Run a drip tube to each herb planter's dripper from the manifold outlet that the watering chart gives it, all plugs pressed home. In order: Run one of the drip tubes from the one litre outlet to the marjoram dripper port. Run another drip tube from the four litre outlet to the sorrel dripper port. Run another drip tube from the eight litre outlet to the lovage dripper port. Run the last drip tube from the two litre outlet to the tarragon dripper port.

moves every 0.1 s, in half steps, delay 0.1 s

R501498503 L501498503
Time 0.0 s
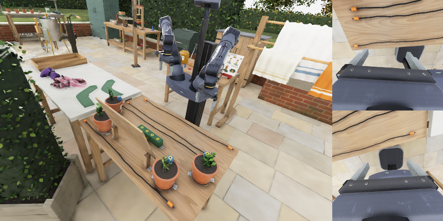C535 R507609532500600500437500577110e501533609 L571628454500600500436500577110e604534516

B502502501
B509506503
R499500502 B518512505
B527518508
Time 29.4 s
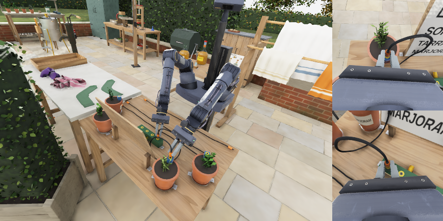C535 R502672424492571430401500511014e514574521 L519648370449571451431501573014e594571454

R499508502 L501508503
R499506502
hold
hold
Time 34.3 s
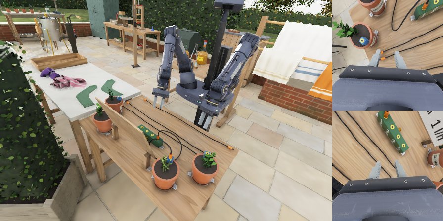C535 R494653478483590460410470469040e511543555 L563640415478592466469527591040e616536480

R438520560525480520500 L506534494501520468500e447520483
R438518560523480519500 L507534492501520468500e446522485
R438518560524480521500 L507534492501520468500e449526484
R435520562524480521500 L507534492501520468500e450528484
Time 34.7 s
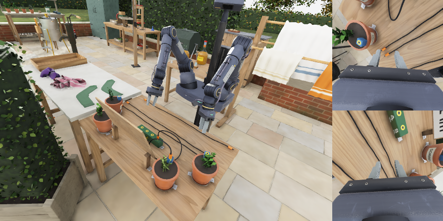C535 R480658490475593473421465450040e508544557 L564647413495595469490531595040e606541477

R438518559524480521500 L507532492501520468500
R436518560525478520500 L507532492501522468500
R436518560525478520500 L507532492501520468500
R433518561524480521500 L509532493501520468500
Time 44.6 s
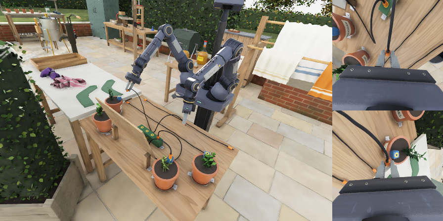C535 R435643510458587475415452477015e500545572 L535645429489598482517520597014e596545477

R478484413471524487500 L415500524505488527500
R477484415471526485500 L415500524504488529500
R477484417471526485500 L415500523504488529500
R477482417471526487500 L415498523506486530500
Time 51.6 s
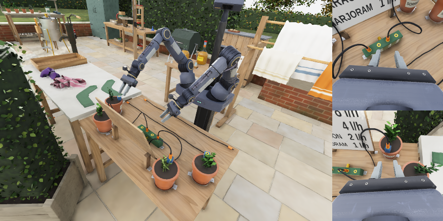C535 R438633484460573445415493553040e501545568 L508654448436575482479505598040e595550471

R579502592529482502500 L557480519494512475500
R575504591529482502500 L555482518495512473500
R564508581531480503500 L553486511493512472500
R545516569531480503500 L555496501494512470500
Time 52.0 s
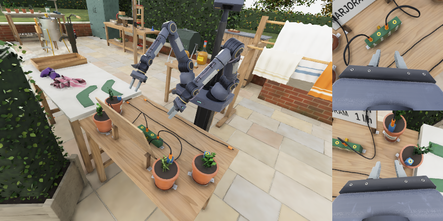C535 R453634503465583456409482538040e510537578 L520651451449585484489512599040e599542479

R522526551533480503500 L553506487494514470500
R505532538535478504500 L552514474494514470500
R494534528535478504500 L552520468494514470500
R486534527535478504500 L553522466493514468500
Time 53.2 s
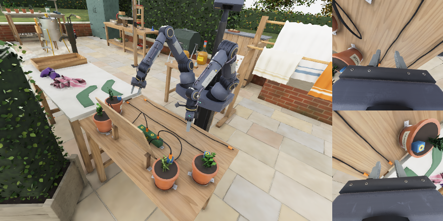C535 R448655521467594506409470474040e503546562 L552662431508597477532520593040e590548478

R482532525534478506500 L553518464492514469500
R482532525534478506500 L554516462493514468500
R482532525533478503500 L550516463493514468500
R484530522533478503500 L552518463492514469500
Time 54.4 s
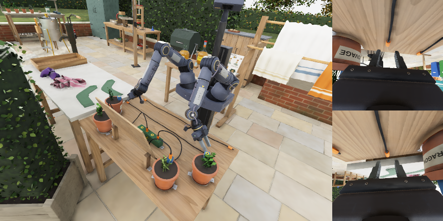C535 R435677536448572545433498425040e497569538 L580678409553572455565501576040e569570475

R495512507506496502500 L508512496
R499508504 L504510499
hold
R501502503
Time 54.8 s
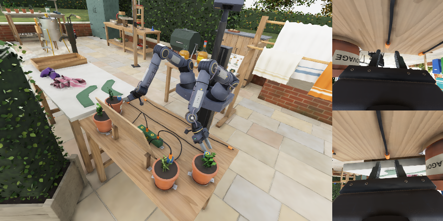C535 R434680537446571546435500424040e497571536 L581680408554571454565500576040e568572474

L499500502
hold
hold
hold
R499502504500500500492 L505504498500502500492
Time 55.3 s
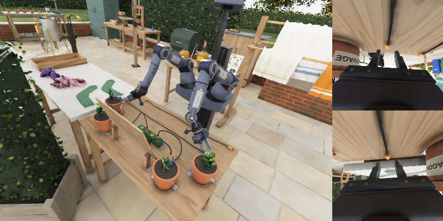C535 R434680537446571546435500424040e497571536 L581680408554571454565500576040e568573474

R493510508500498500500 L511510493
R484520514 L517520489
R481528518500496500500 L520526486
R486530514 L517528487
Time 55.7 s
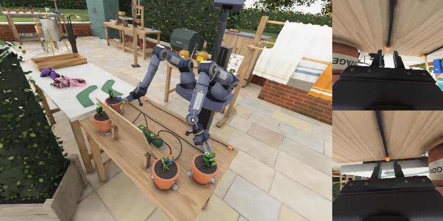C535 R431684539446571546436500423032e495575536 L584684406553571454566500575032e568576472

R492528510 L511526493
R497518503 L505520498
R499510502 L502512501
R502504501 L502506501
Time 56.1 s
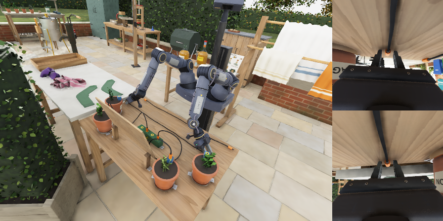C535 R430688540446571545436500423032e494578535 L585688405553571454566500575032e567580470

hold
hold
R501502503500500500468 L502502501500500500468
hold
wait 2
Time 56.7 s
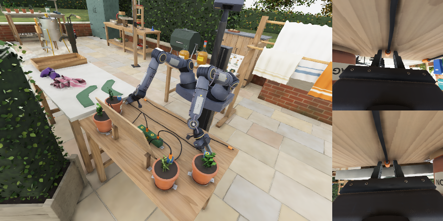C535 R430688540445570545436500423028e494578535 L585688405553571453566500575025e567580470

hold
hold
hold
hold
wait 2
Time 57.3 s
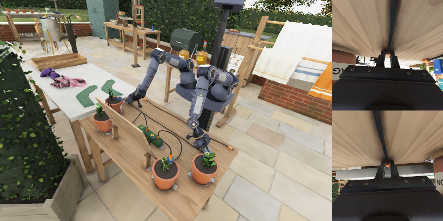C535 R430688540445570545436500423015e494578535 L585688405553571453566500575014e567580470

R503492497 L499492504
R509478493498500499500 L495480507499500502500
R518458485494502498500 L490458509500498506500
R526444480491504497500 L490444509500494511500
R532438471483508494500 L490438505502490518500
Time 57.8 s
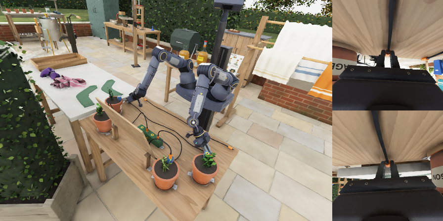C535 R432683538446572544436499423014e496571537 L583683406552572454565502576014e570572472

R533436463477512492500 L492438497504486523500
R534438459472514488500 L496438492504484529500
R535442457471514487500 L498442489506482532500
R533444457471516487500 L498444489505482534500
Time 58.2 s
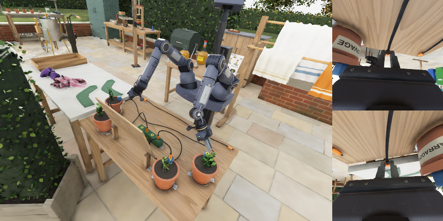C535 R439670530455582535429491430014e498559547 L582670405542582461556511582014e583559470

R533444457471516487500 L497444486503482533500
R533442457469516487500 L497442486503482533500
R533442457469516487500 L497442486505482534500
R533442457469516487500 L497442486505482534500
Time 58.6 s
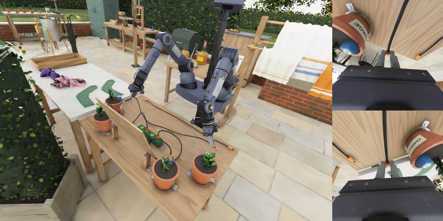C535 R445658521466592520421483442014e500551557 L581659402526591468541520589014e598550469

R532444454471516487500 L497444486505482534500
R534448448469516487500 L495446485505482534500
R536456443469516487500 L493452485505482534500
R535470434468514488500 L489462483503482533500
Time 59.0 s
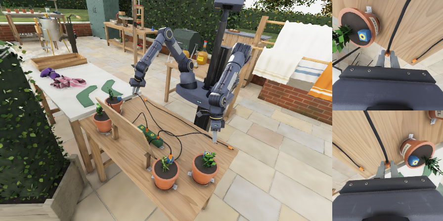C535 R452648510476597502413479456014e502546564 L579647399507596474523524594014e611545469

R534482425470514489500 L486470480503482533500
R536492417471516487500 L484476479505482534500
R538498412469516487500 L484482479505482534500
R536500411468516488500 L483482477503482533500
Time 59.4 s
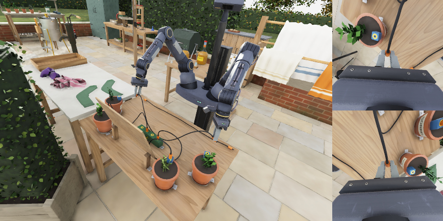C535 R459644494483597484407479470014e501547562 L576642394488596477504524597014e619545467

R536500411468514488500 L483482477503482533500
R536498411468514488500 L482482479505482534500
R537498409469516487500 L482482479505482534500
R537498409469516487500 L483480477503482533500
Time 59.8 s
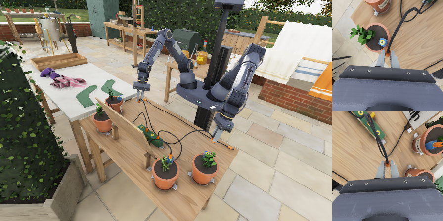C535 R466644474489592464403482486014e500550557 L572638389468592476486520597014e625547464

R536500413468514488500 L483482477503482533500
R531506420468514488500 L485484477503482533500
R528516427470514489500 L486492480503482533500
R518538445472514488500 L489502483504484531500
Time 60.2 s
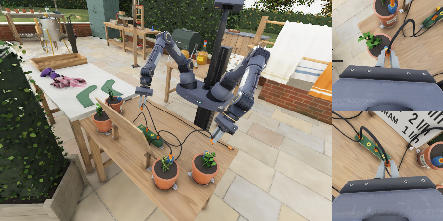C535 R473646456492583445401490500014e499555551 L569635384451583473469512594014e631550461

R508558465474512490500 L491514488503486527500
R497572484477512492500 L495520490503488522500
R495570496481510493500 L496522494501490520500
R496550501487506495500 L499518497502492513500
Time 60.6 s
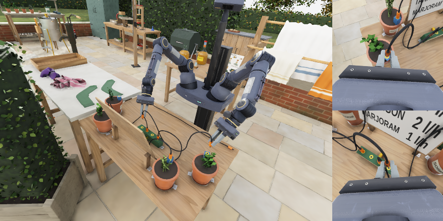C535 R474658449491574433401497510014e492566548 L567638381439574470459503591014e636555457

R497532501492502497500 L500510500501496509500
R499518502 L499506502
R502512501 L499508502
R502506501 L499504502
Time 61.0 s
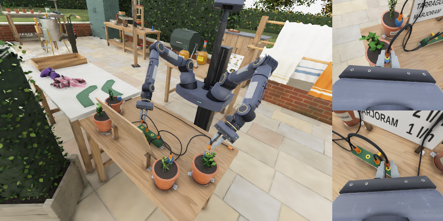C535 R474664449491570429401499512014e488571548 L567641380436570469456500590014e638557455

hold
R501500503 L501498503
R501500503
hold
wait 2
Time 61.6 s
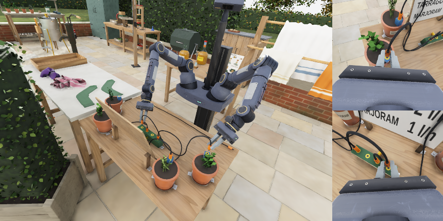C535 R474665449491570430401499512014e488571548 L567642380436571469456500590014e638557455

hold
hold
L499496504
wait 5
R495500502 L501502503499500502500
R490502503 L501508503
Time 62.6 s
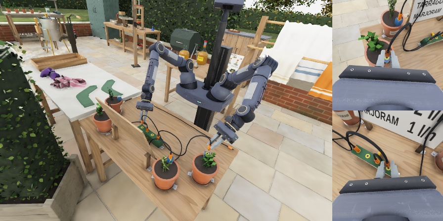C535 R474665449491570430401499512014e488571548 L567642381436570469456500590014e639557455

R490512503 L501514503499500504500
R497520503 L501514504496500505500
R506522502 L501516504
R512520502 L501516504499500504500
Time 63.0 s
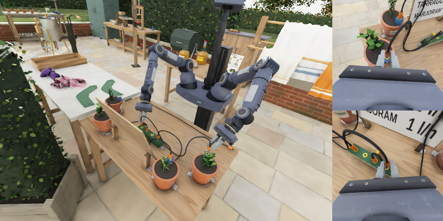C535 R473669449491570430401499512014e487574547 L567645381434568468456501590014e641560454

R510518502 L499516502
R504516501 L501514503
R499512502 L499512502
R499510502 L501508503
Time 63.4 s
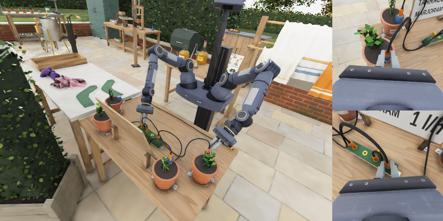C535 R474672449491570429401499512014e486576546 L567649381434567467456500590014e642563452

hold
hold
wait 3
R501512503 L499512502
R502520501 L501520504
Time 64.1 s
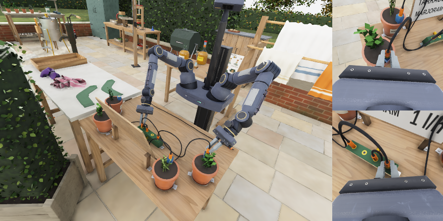C535 R474673449491570429401499512014e486577546 L567649381433567467456500590014e643563451

R502526501 L501524504
R502528501 L501528504
R502528501 L501528503
hold
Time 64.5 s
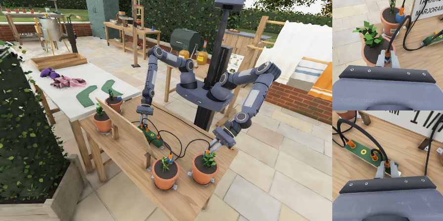C535 R474675449491569428401499512014e485579546 L567651381433566466456501590014e644566450

R502512501 L501512504
R502506501 L501504504
R501504503
hold
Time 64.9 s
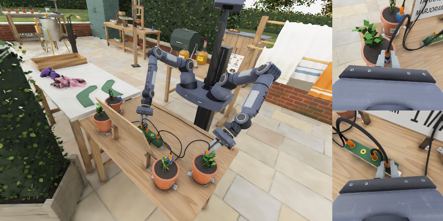C535 R474675449491570429401499512014e485579546 L567651381433567467456501590014e643565451

hold
R502500501 L501500504
R502496501 L501496504
hold
hold
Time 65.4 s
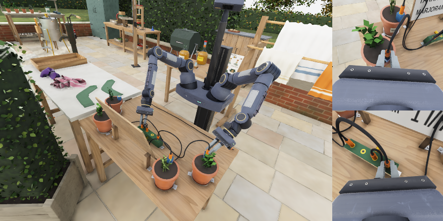C535 R474675449491570430401499512014e486578546 L567651381434567467456500590014e643564451

hold
R501496503498500499518 L501496504500500500518
hold
hold
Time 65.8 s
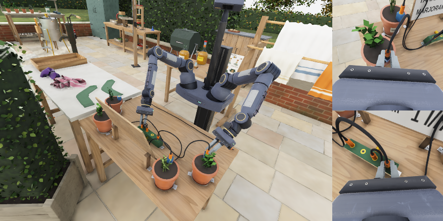C535 R474675449491570429401500512014e486578546 L567651381434567467456501590014e643564451

hold
R501496503
hold
hold
hold
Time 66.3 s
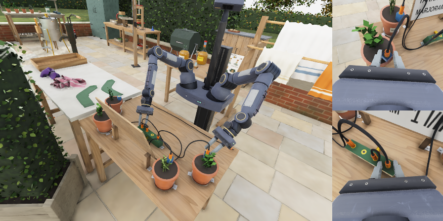C535 R474674449491570429401500512032e486578546 L567651381434567467456500590032e643564451

hold
hold
R499502502
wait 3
R500492511 L509490505
R503480522 L517480511
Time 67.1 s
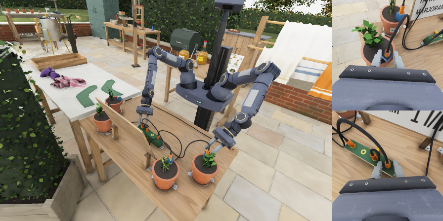C535 R474674449492570429401500512032e485578547 L567651381434567467456500590032e643563451

R505460540 L534462519
R506446553 L550448527
R508432567502500501500 L562436535e525444554
R511430574504498501508 L565434538499502496508e519440560
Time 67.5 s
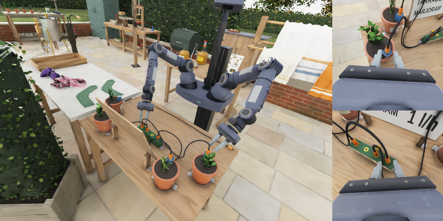C535 R475666457491570429401499512032e487567556 L575643385434567467456500590032e649555460

R513438577509496503500 L560446539500506489500e509446557
R515450576515492505500 L555464541498510482500
R519464571523488508500 L543484541498514476500
R520474569528486510500 L537496539496516469500
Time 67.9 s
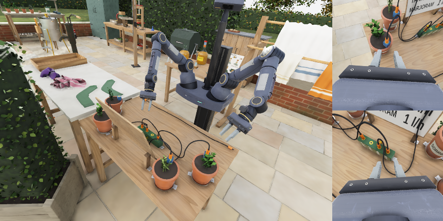C535 R478654473492575435400496508040e494552566 L587633393439573469461505592040e650545471

R519482566529484513500 L533504538497516467500
R517488566531484513500 L529510536497518467500
R510498565531484513500 L527518537498518465500
R504508565532484512500 L523524536496518464500
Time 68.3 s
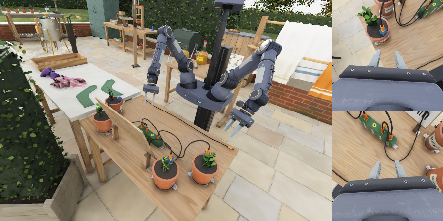C535 R482651487491587451401486495040e504543568 L594635400454585474475515596040e646540476

R498516565532484512500 L521532537495518466500
R496520564533484514500 L521536537496518464500
R496522564531484513500 L521538535496516464500
R494522564531484513500 L519538535495516466500
